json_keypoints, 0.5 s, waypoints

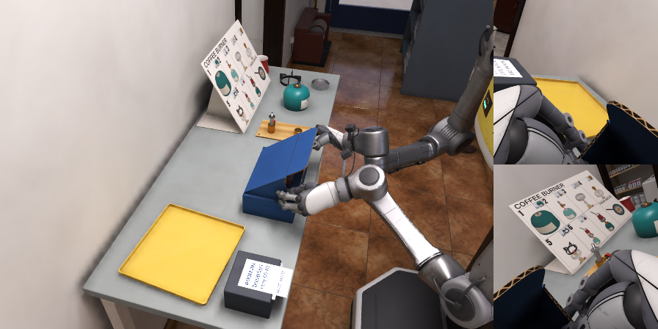R 559 -136 102, 79 35 -50, 41 -91 1, 1, tips 17 43 135, 26 62 136, 6 59 136, -11 47 60. L 568 78 102, 77 -41 -49, -47 -88 0, 1, tips 17 -42 134, 27 -62 137, 7 -58 135, -11 -47 60. Base. Camera 480 854 875, 19 -74 -65, -97 -24 0
{"right": {"points": [463.7, -177.7, 162.0, 554.7, -126.1, 102.3, 563.3, -145.3, 102.6], "thumb": [17.3, 43.2, 134.7], "index": [25.8, 62.3, 136.3], "middle": [6.2, 58.7, 136.0], "ring": [-10.7, 46.9, 60.1]}, "left": {"points": [475.5, 126.8, 161.5, 562.9, 68.7, 102.2, 572.8, 87.5, 102.3], "thumb": [17.2, -42.3, 134.0], "index": [26.9, -61.7, 137.0], "middle": [6.6, -57.8, 134.9], "ring": [-10.9, -46.8, 60.4]}, "base": [0.0, 0.0, 0.000]}

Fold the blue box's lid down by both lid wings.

{"right": {"points": [463.3, -179.3, 155.9, 553.1, -126.1, 95.6, 562.6, -147.0, 95.8], "thumb": [17.2, 41.9, 134.7], "index": [26.2, 63.2, 136.2], "middle": [6.6, 59.5, 135.9], "ring": [-10.7, 47.0, 60.2]}, "left": {"points": [475.7, 129.1, 155.2, 562.2, 70.6, 95.3, 571.7, 88.2, 95.3], "thumb": [17.0, -55.6, 129.3], "index": [23.7, -50.8, 133.8], "middle": [6.5, -53.2, 133.3], "ring": [-10.8, -46.0, 60.7]}, "base": [0.1, -0.2, 0.000]}
